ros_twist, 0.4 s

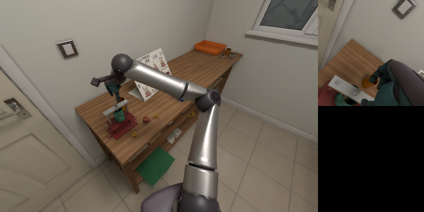R 562 222 247, 3 1 -100, 85 52 3, 24, tips 15 20 124, 15 74 125, 6 43 73, -10 40 66, -22 39 59. Base. Camera 23 133 650, 70 -19 -68, -26 -97 0

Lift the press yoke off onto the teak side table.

twist: {linear: {x: 0.000, y: 0.005, z: -0.007}, angular: {x: -0.01, y: 0.02, z: 0.03}}
gripper: {position: 0.024}
thumb: {thumb_x: 0.000, thumb_y: 0.000, thumb_z: 0.000}
index: {index_x: 0.000, index_y: 0.003, index_z: 0.000}
middle: {middle_x: 0.000, middle_y: 0.000, middle_z: 0.000}
ring: {ring_x: 0.000, ring_y: 0.000, ring_z: 0.000}
little: {little_x: 0.000, little_y: 0.000, little_z: 0.000}
cmd_vel: {linear: {x: 0.000, y: 0.000}, angular: {z: 0.000}}
